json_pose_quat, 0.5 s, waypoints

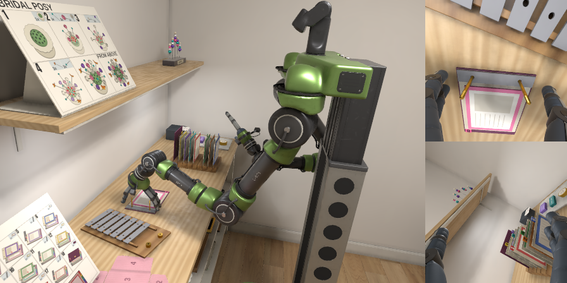R 318 -352 292, 59 -79 17, -35 -43 -83, 126, tips 0 -81 142, 12 80 144, -12 79 143. L 631 51 32, 0 -12 -99, 100 1 0, 126, tips 0 79 144, 12 -78 144, -12 -77 145. Base. Camera 155 1094 760, 17 -92 -36, -98 -20 6
{"right": {"position": [0.318, -0.352, 0.292], "rotation": [0.027, -0.364, 0.532, -0.764], "gripper": 0.126, "thumb": [0.000, -0.081, 0.142], "index": [0.012, 0.080, 0.144], "middle": [-0.012, 0.079, 0.143]}, "left": {"position": [0.631, 0.051, 0.032], "rotation": [0.045, 0.704, 0.708, -0.043], "gripper": 0.126, "thumb": [0.000, 0.079, 0.144], "index": [0.012, -0.078, 0.144], "middle": [-0.012, -0.077, 0.145]}, "base": [0.000, 0.000, 0.000]}

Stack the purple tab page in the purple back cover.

{"right": {"index": [0.012, 0.080, 0.143], "middle": [-0.012, 0.080, 0.143]}, "left": {"position": [0.632, 0.050, 0.044], "thumb": [0.000, 0.075, 0.145], "index": [0.012, -0.076, 0.145], "middle": [-0.012, -0.075, 0.146]}}
